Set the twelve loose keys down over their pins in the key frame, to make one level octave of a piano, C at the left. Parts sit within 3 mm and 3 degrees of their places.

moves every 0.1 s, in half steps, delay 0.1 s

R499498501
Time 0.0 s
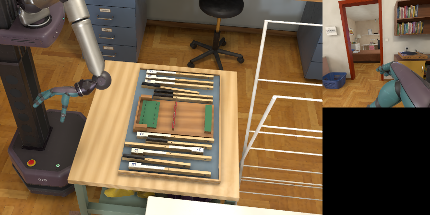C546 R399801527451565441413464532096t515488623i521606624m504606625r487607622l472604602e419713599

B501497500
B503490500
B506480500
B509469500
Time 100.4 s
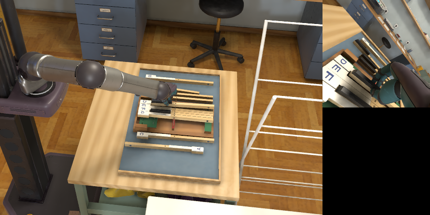C546 R514843585519598509510489599006t514536624i524557625m505557625r490543556l478542551e445743516

R497506500
R497506500500500497500
R497508500
R497508500
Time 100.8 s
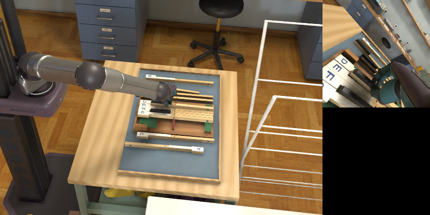C546 R514845586520597509509489599006t514536624i524557625m505557625r490543556l478542551e445744516

R497510500
R497508500500500497500
R497506500
hold
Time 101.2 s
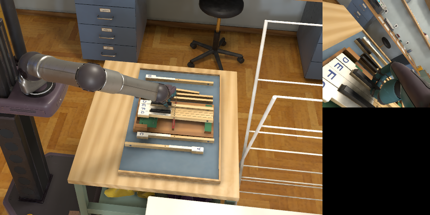C546 R514846586521597509509489599006t514536624i524557625m505557625r490543556l478542551e445745515

hold
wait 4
R499500499
hold
hold
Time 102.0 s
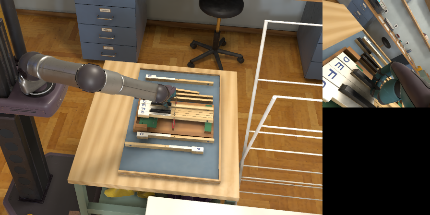C546 R514847585522597509509489599006t514536624i524557625m505557625r490543556l478542551e445746515

R503476497499498501500
R509456498500496503500
R507458499
R503478500500498500500
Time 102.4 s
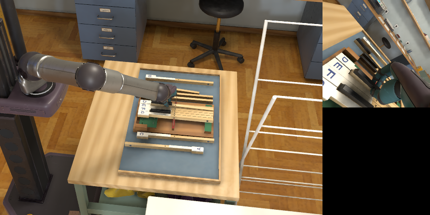C546 R515843585521597509508489599006t515536624i524557625m505557625r490543556l478542551e444742516

hold
R497502500500500497500
R497504500t502523490m500487494
R497508500499500496500
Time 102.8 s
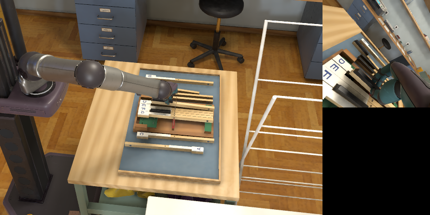C546 R515842585521597509508489599006t515536624i524557625m505557625r490543556l478542551e444742516

R497508500
R497510500
R497510500500500497500
R499510499
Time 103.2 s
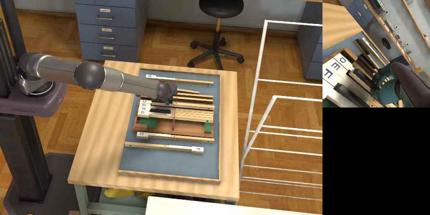C546 R515843585522597509507489599006t515536624i524557625m506556625r490543556l478542551e444743515

R499508499
hold
hold
hold
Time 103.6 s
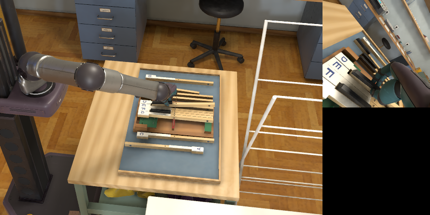C546 R515844585523597509507489599006t515536624i524557625m506556625r490543556l478542551e444744515

R501488501497508500500
R501476501496516498500
hold
R497488503497508497500
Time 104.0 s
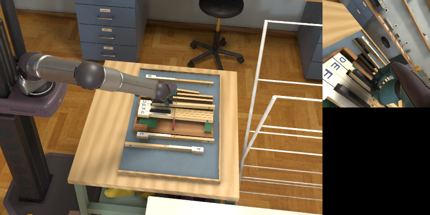C546 R515842585524597506512490599006t514536624i524557625m506557626r490543556l478542551e443740516

R497496500
R497502500500500497500
R497504500500500497500
R497506500500500497500
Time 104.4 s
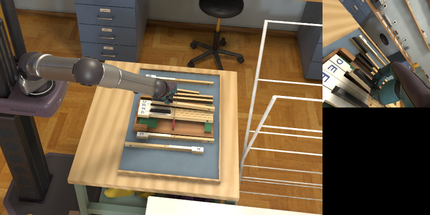C546 R515842585526597505514491599006t514536624i524557625m506557626r490543556l478542551e443740516

R497508500
R497510500500500497500
R497510500
R497508500500500497500
